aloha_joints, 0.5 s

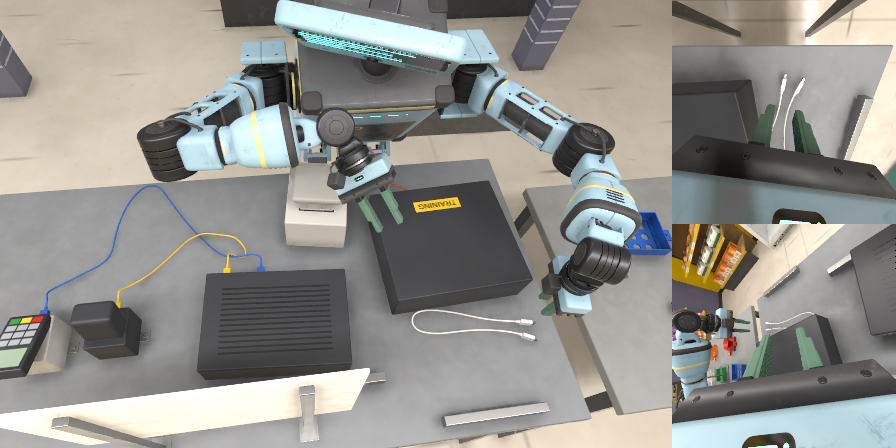R joints 141 36 -81 127 -109 70 111, 486 -28 292, 63 45 -63, 1 -82 -58, 34. L joints 126 38 -85 66 90 -99 -75, 635 319 140, 0 1 -100, 97 -22 0, 26. Torso joints 343. Base. Camera 914 -218 1012, -51 11 -85, 12 99 5
[2.206, 0.666, -1.484, 1.157, 1.567, -1.732, -1.302, 0.23, 2.459, 0.637, -1.410, 2.208, -1.904, 1.221, 1.936, 0.31, 0.343, 0.000, 0.000, 0.000]

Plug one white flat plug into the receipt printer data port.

[2.077, 0.693, -1.511, 1.204, 1.520, -1.597, -1.277, 0.23, 2.453, 0.637, -1.414, 2.211, -1.910, 1.219, 1.938, 0.31, 0.345, 0.000, 0.000, 0.000]
